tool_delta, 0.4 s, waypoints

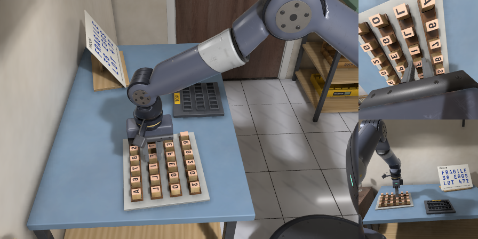R -78 662 597, 1 100 0, -99 1 -14, 21. Camera 698, -1 67 75, 100 1 0

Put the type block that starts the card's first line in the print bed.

R500500485500500501490
